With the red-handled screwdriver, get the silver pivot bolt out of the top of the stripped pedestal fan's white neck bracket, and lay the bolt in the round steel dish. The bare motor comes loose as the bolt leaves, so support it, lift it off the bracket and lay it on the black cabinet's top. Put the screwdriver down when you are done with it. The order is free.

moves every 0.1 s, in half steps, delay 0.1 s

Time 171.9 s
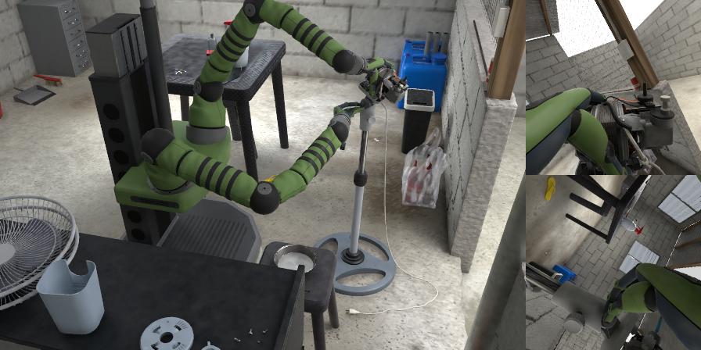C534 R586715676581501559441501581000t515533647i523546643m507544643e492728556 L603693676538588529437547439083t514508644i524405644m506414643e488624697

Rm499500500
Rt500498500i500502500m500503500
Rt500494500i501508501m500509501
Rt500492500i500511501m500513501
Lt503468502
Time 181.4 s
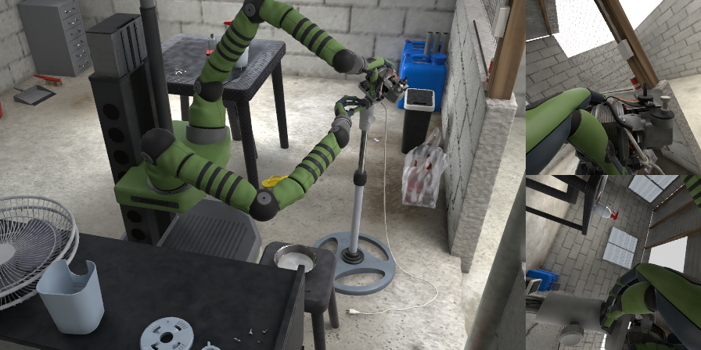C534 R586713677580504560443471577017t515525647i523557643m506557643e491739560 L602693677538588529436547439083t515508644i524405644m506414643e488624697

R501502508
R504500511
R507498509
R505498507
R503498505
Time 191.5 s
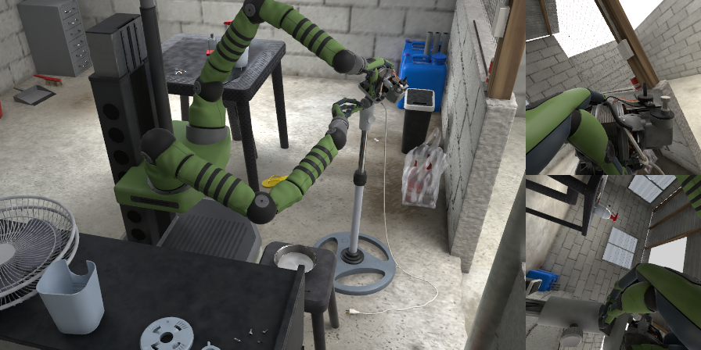C534 R583713674580504560443471577000t515531647i523544643m506547644e488739556 L602693676538588529436548439083t515508644i524406643m506414643e488624697

R484498487
R486498488
R487496490
R491498492
R493498495
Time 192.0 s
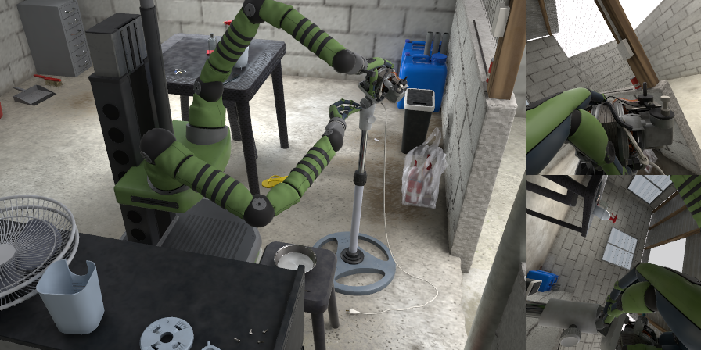C534 R580713672580504560443471577000t515531647i523544643m506546643e487739553 L602693677538588529436547439083t515508644i524406643m506414643e488624697

hold
hold
hold
R493498495
R488498488
R476498476
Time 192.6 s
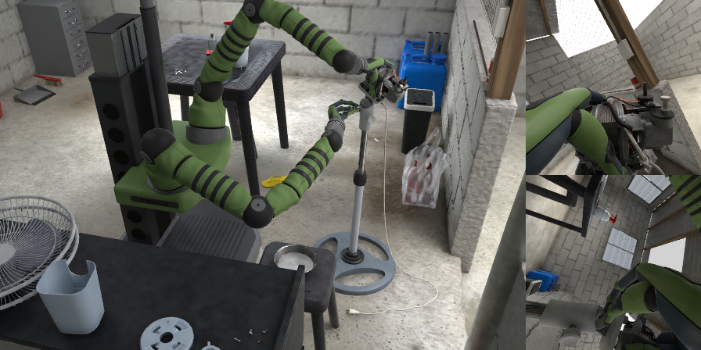C534 R579714671580504560443471577000t515531647i523544643m506546643e486740552 L602693676538588529436547439083t515508644i524406643m506414643e488624697

R467498464
R457498451
R451496441
R451496441
R456496448
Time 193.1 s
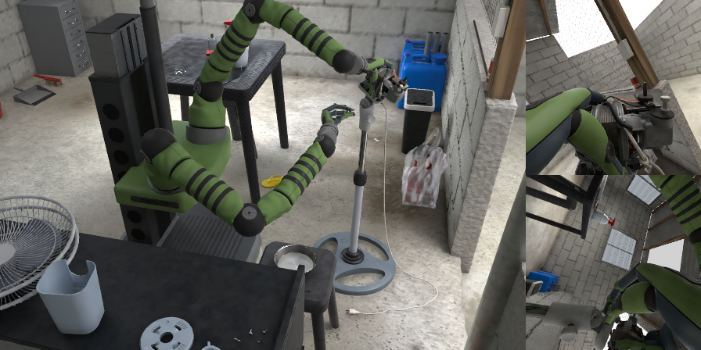C534 R570713660580504560443471577000t515531647i523544643m506546643e478741541 L602693676538588529436547439083t515508644i524406643m506414643e488624697

R467498464
R478498476
hold
hold
hold
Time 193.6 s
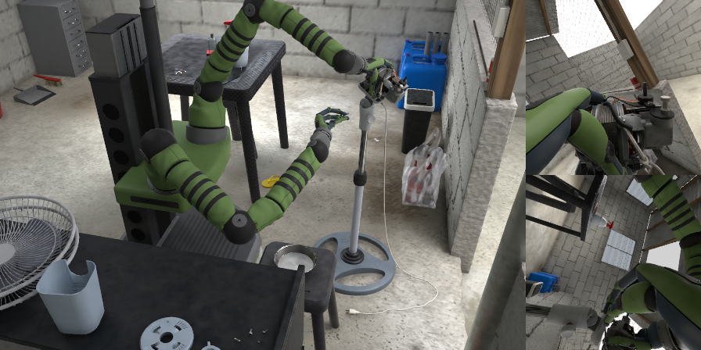C534 R566713655580504560443471577000t515531647i523544643m506546643e473741536 L602693676538588529436548439083t515508644i524406643m506414643e488624697

hold
R498502502
R495510507500500502500
R492524513501502506500
R487540520500504512500
R482558523499506516500
R476574522499508520500
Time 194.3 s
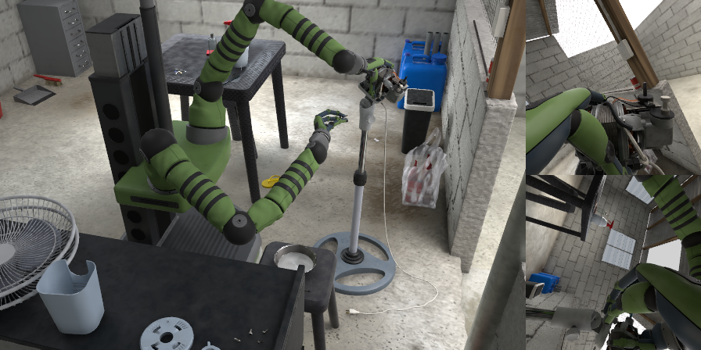C534 R564719657580507559446468578000t515531647i523544643m506546643e473742536 L602693676538588529436548439083t515508644i524406643m506414643e488624697

R473588518500510524500e486506488
R468600511499514528500e483500483
R464608500501516533500e480490476
R462612486502520537500
R460612471504524539500e480454462
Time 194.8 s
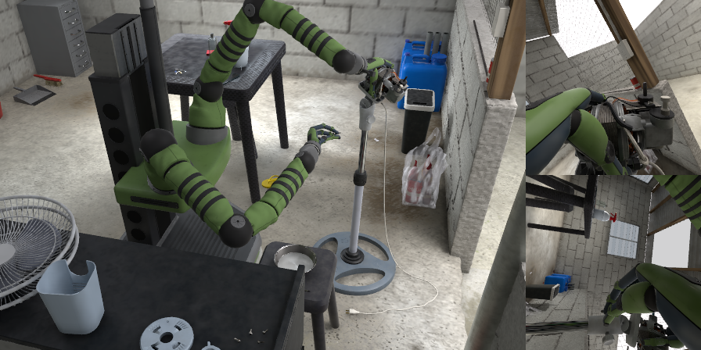C534 R558741660582524551461458582000t515531647i523544643m506546643e469741531 L602693676538588529436548439083t515508644i524406643m506414643e488624697

R458608461504526539500e486434461
R457600451506526537500e492414462
R459594441508528538500t500506499i499496498e497406469
R459588430510530540500t500505499i499497499e500400476
R457584416512534540500i499496499e501394482
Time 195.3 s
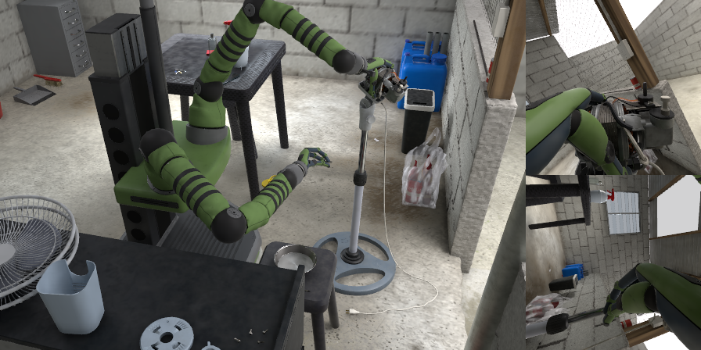C534 R550765649581546537492447584000t515532647i523543643m506546643e466724524 L602693676538588529436548439083t515508644i524406643m506414643e488624697

R452582399515538543500t501506500i499496498m500497499e500390488
R446578382519544544500t501507500e496388489 Le500500498
R441570365523550546500t501509500i499494498m500495499e487392490
R439556352525552543500e483392493
R440540346528554539500e477396494 Lt506467502i498514502
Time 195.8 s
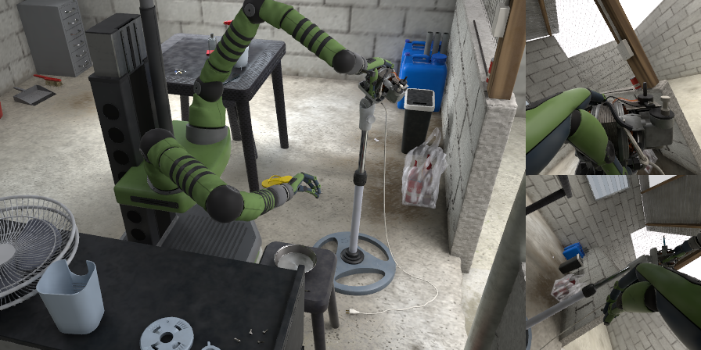C534 R538784623571567521536440572000t515533647i523543643m506545644e464701521 L602693676538588529436548439083t515508644i524406643m506414643e488624697

R440524346527554533500m500497498e474402498
R441508355526554527500t501508499i498494497e472408499
R445496365525550522500e471416503
R449488380521546518500e474422508
R454482395520540513500m500497499e478426511
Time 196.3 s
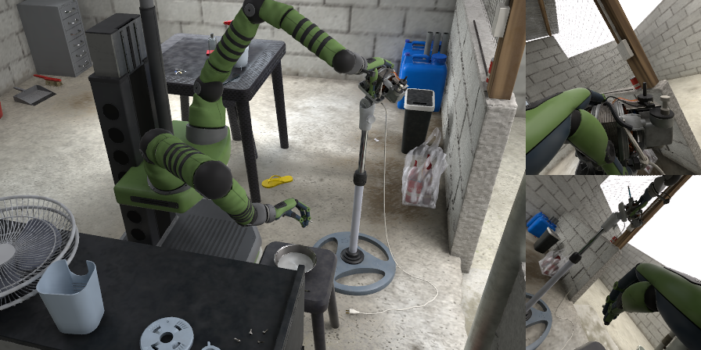C534 R526788593561578511569440541000t515533646i523542643m506543643e459684520 L602693677538588529436548440083t515508644i523405644m506414643e488624697

R458478410517534509500e480436511
R464478425513528506500e482446511
R469480440509524506500i498494498e484456510
R477484456507520505500e487466508
R483486467506514503500e491476507
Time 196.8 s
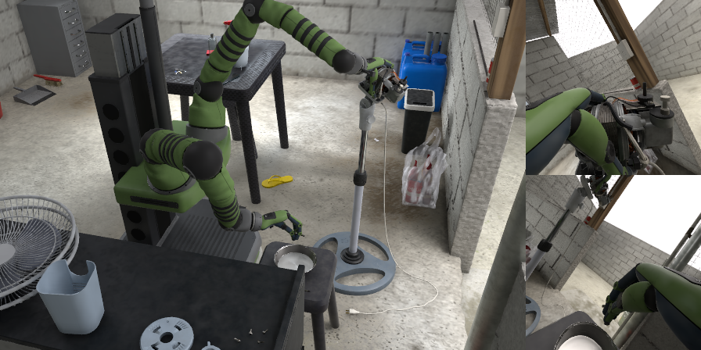C534 R516784572558582506581442512000t515533646i523542644m506543643e453669522 L602693677538588529436548440083t515508644i523405644m506414643e488624697

R489490482t501509499i498493497e495486505
R493494491500504500500t501508499i498494497
Rt501506500i499495498 Lt504467502i499515501
Rt501507500
Ri498495498
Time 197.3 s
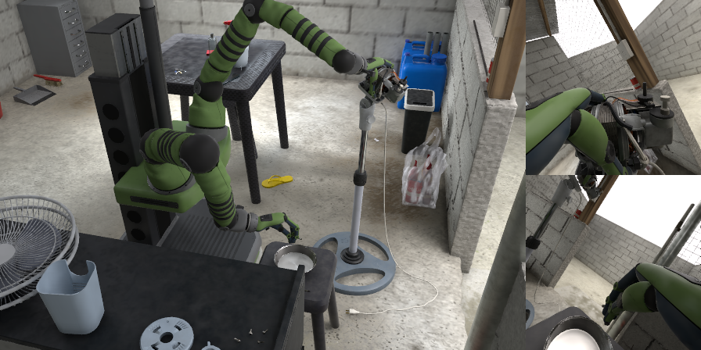C534 R514783568557582505582443507000t515532646i524541644m506543643e452667523 L602693677538588529436548440083t515508644i523405643m506414643e488624697

Rt500504500i498497499m500498500
hold
Rt500505499i499496498
Rt501507500
R500498502t501508500i499495498m500498499
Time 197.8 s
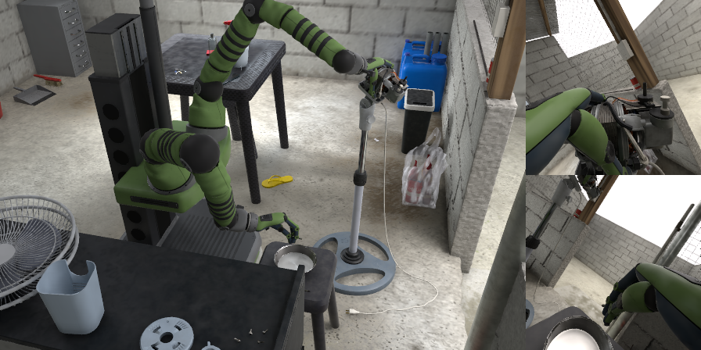C534 R514783569557582505582443507000t515532646i523541644m506542644e452667523 L602693676538588529436548440083t515508644i523405643m506414643e488624697

Rt501506500i498496498
Rt500505500
hold
Rt501506499i499496498
Rt501507500i499495498
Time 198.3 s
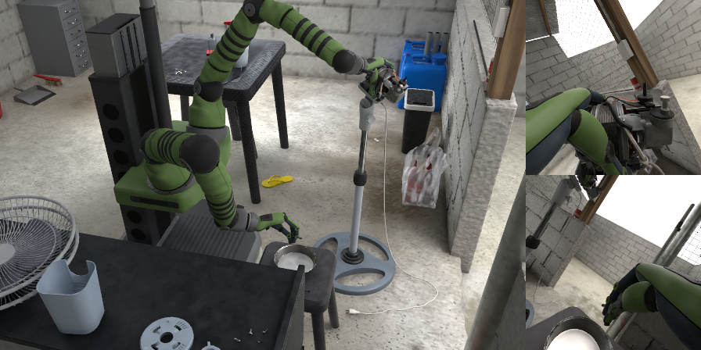C534 R515783569557582505582443507000t514532646i523541644m507542644e452667523 L602693676538588529436548440083t515508644i523405643m506414643e488624697

R500502500t501508500
R500508500500500502500
R500522500499500508500t501505500i499497499
R502536502500500514500
R502552502499500518500
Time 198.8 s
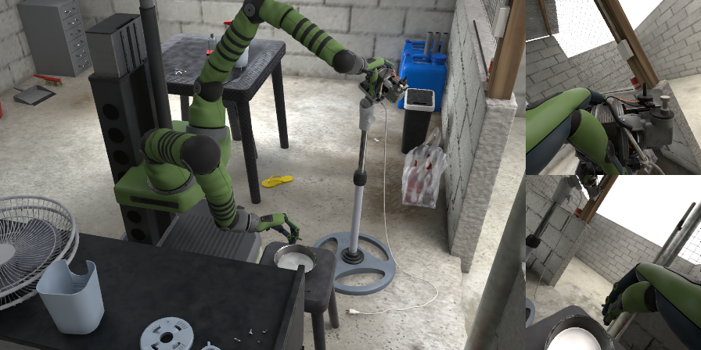C534 R515785569555583504583445507000t515532646i524541644m507542644e454668523 L602693676538588529436548440083t515508644i523405643m506414643e488624697

R504564503498500522500
R502572500498500524500
R504572501498500526500
R502566500498500522500
R502556502497500518500
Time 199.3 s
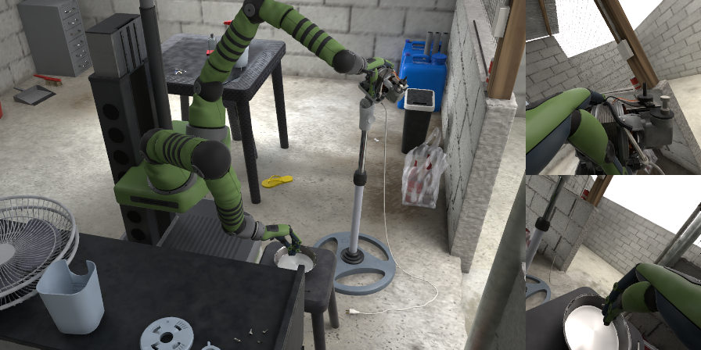C534 R515799569542591504591458507000t515532646i524541645m507542644e460673525 L602693676538588529436548440083t515508644i523405643m506414643e488624697

R500544502
R500532500
R498522500500500502500
R498512500
R500506500
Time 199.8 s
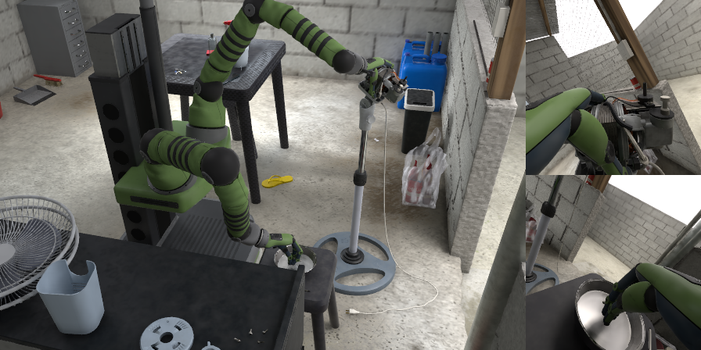C534 R515809569534594503594466508000t515532646i524541645m507542644e464679526 L602693676538588529436548440083t515508644i523405643m506414643e488624697

Rt500506500i498496498
Rt500504500i498498498m499500499
Rt500498500i501506499m500507500
R498506500t500492500i500514499m500510500
Rt500490500i501515500m500515501
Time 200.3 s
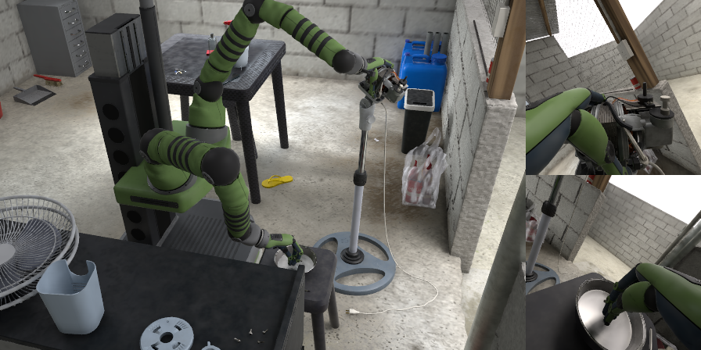C534 R515809569534594503594466508000t515533646i524545644m506546644e465679526 L602693676538588529436548440083t515508644i523405643m506414643e488624697

Rt500488501i499512501m500511500
Rt500487500i500507500m500508499
Rt500486500i499503500m500503499
Rt500485500m500501500
Rt500484499
